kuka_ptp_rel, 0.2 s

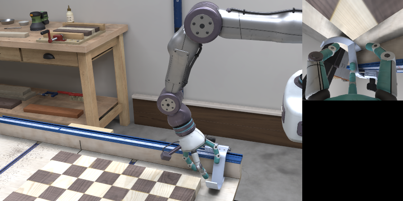R joints -10 75 90 39 85, 343 50 58, -41 -7 -91, 24 -97 -3, 63, tips 0 -39 123, 34 19 123, -32 18 123. Torso joints 861. Camera 114 928 675, 37 -84 -41, -92 -38 -5

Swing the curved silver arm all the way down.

PTP_REL {A1 0.10, A2 0.23, A3 -0.07, A4 -0.12, A5 -0.69}
GRIP(64.5)
SET_middle({middle_x -1.1, middle_y 0.0, middle_z 0.4})
